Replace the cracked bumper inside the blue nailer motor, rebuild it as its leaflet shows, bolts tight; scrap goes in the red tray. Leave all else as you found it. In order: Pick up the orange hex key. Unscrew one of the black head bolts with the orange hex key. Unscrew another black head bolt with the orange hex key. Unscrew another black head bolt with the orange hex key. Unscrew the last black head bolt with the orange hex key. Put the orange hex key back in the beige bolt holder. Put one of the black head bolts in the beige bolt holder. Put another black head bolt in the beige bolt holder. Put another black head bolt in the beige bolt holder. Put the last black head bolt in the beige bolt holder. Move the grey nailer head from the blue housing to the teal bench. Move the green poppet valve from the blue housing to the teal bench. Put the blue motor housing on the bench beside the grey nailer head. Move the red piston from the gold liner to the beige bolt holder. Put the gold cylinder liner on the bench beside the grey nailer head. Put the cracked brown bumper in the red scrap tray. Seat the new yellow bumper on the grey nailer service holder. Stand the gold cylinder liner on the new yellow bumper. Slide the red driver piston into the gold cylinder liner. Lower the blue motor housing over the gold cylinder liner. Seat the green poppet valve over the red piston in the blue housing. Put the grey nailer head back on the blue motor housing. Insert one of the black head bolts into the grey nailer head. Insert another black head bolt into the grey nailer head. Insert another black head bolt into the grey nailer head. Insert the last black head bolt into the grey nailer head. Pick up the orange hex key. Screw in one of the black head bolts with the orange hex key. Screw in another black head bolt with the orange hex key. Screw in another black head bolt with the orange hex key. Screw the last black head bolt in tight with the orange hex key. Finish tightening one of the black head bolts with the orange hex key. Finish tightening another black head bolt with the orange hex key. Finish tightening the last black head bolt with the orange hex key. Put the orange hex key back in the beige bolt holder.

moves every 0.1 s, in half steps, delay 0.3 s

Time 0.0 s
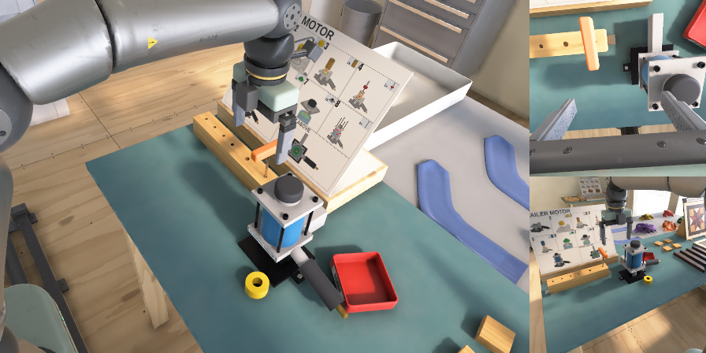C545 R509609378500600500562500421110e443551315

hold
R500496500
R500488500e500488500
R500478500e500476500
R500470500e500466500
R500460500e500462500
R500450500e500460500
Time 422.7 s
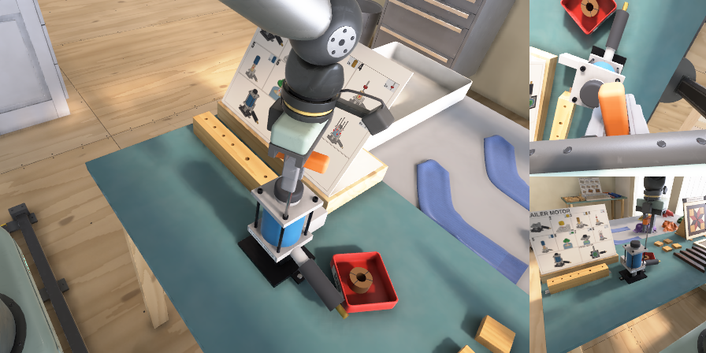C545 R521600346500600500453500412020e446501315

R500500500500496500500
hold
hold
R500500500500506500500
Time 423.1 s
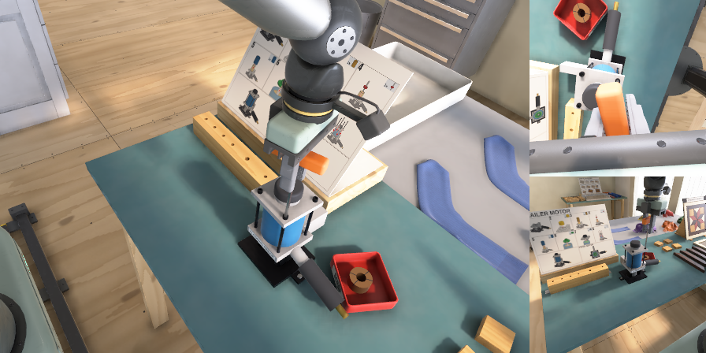C545 R521600346500600500440500420021e446501315

hold
R500500500500504500500
R500500500500494500500
R500498500500484500500
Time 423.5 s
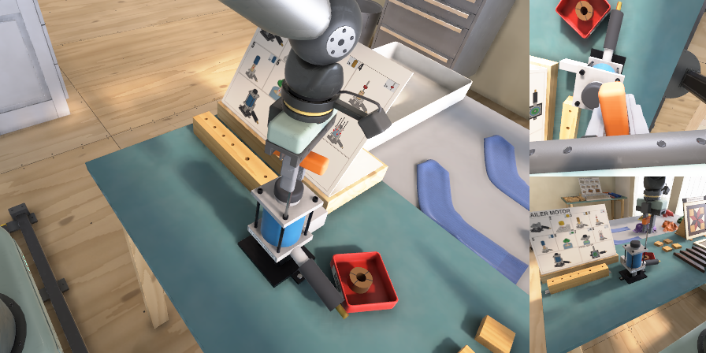C545 R521600346500600500446500416019e446501315

R500486500500488500500
R502472500
R502454500500496500500
R500446506500490500500
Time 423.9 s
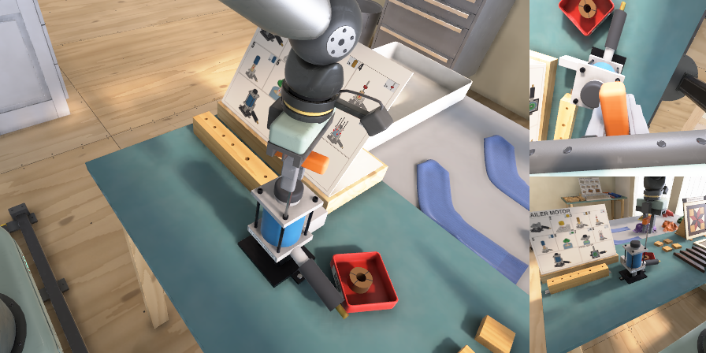C545 R521600346500600500452500412019e446501315

R502460518500466500500
R505482534500440502500
R509496548500418502500
R507500556500402500500
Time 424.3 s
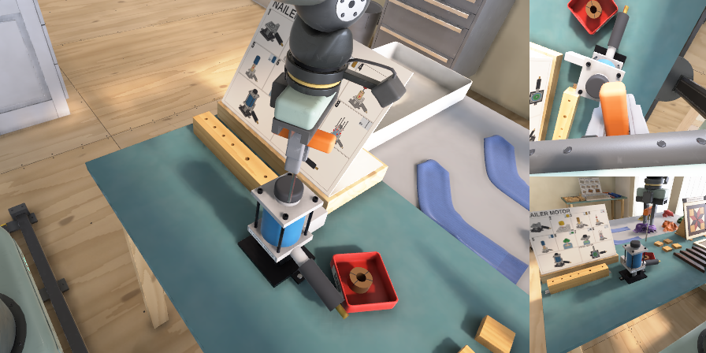C545 R521590347501600500459500409019e443499313

R508502560500394498500
R510502560500394500500
R509504556500396500500
R507510548502398500500
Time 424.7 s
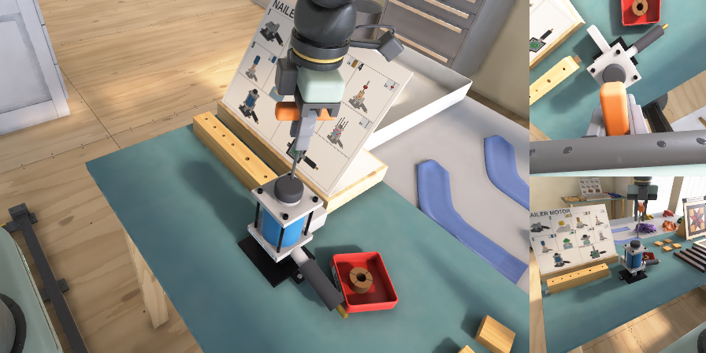C545 R522589357500600500523500403019e447501315

R503526528502404500500
R502540510500414500500
R500536500500436500500
R500522500500460500500
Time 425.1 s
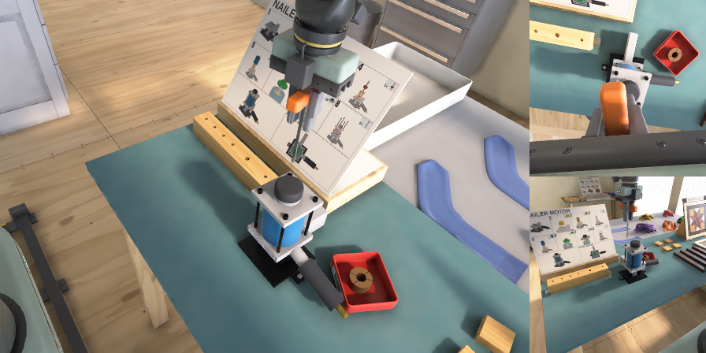C545 R524591369500600500585500448019e453505319

R500510500500480500500
hold
hold
hold
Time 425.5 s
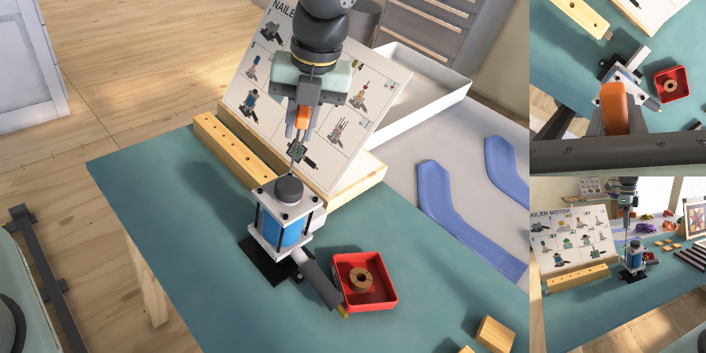C545 R524597369500600500599500487019e456506319

R498504500500498500500
R498510498
R500514498500498500500
R500514500
hold
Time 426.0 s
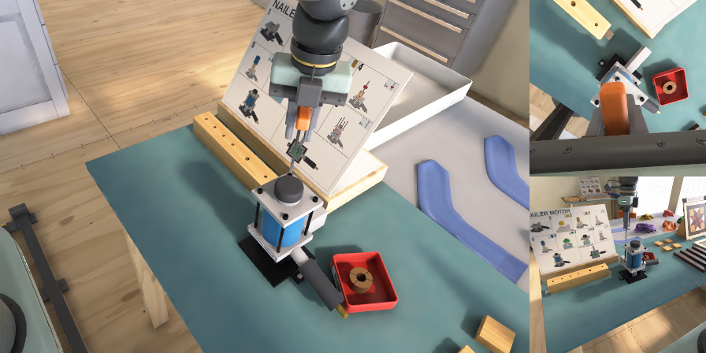C545 R524598369500600500599500489019e456506319

hold
R500502500500526500500
R500502500500554500500
R498502500500564500500
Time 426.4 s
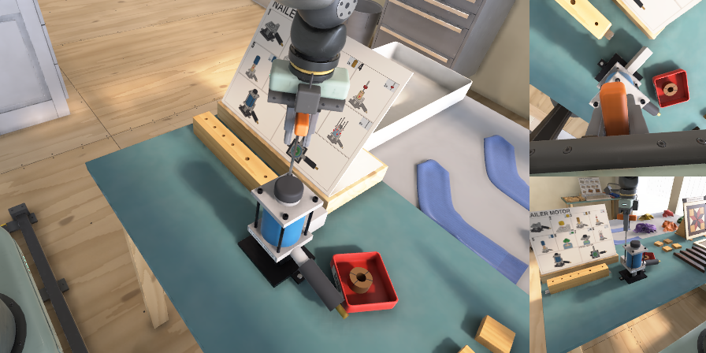C545 R524600369500600500599500490019e457507319

R498502500500564500500
R498502500500566500500
R500502500500564500500
R500502500500550500500
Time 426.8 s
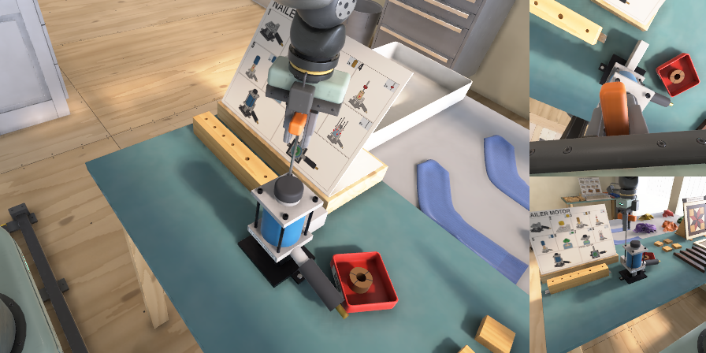C545 R524600369500600500592500461019e456506320

R500502500500534500500
R500502500500528500500
R500502500500528500500
R500502500500528500500
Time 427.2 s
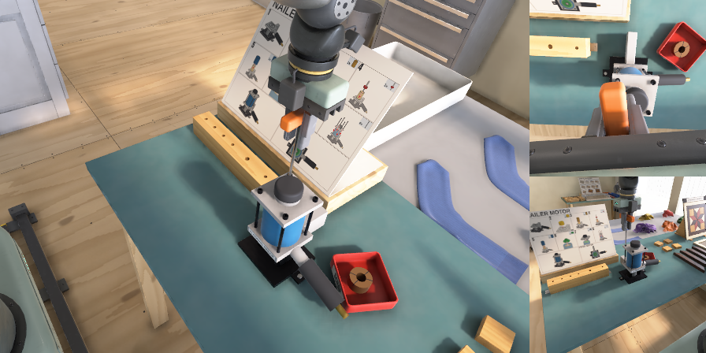C545 R524600369500600500569500428019e455507322

R500500500500498500500
R500500500500488500500
hold
hold
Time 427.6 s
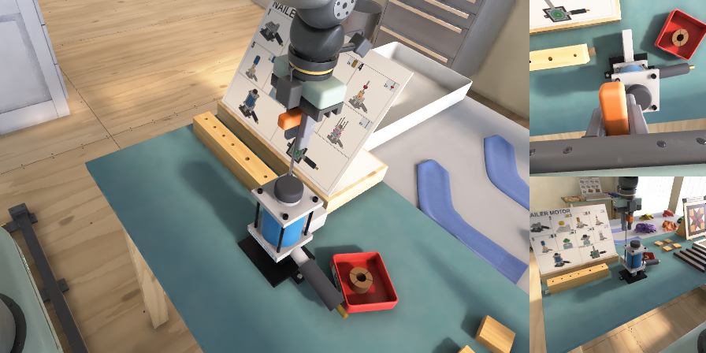C545 R524600369500600500556500417019e454507323

hold
R500500500500492500500
R500498500500486500500
R500486500500488500500
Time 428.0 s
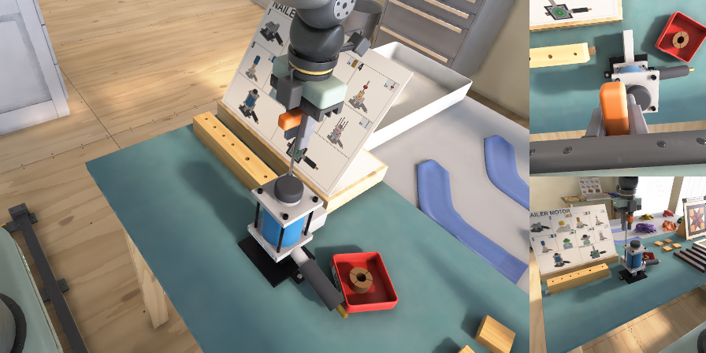C545 R524600369500600500561500420019e454507323

R500472502
R498470510
R495478520500502500500
R491510536
